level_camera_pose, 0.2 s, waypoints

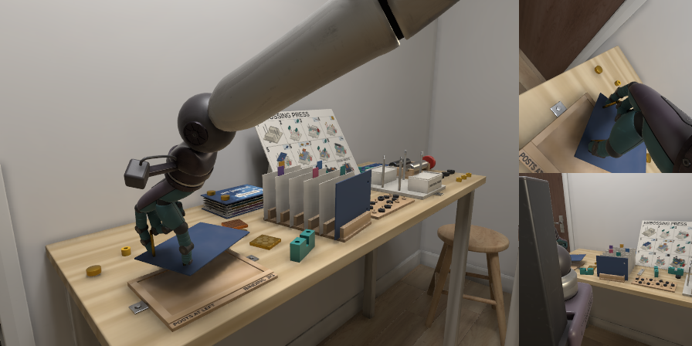R -157 232 501, 7 99 11, -85 0 52, 46, tips 15 4 124, 15 88 125, 6 44 66, -10 42 58, -22 41 53. Base. Camera 298, -1 21 98, 100 3 0
R461558375507599511415500552046t500500500i500500500m500500500r500500500l500500500 B500500500

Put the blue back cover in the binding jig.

R460558371509599511424500564032t501508501i500492500
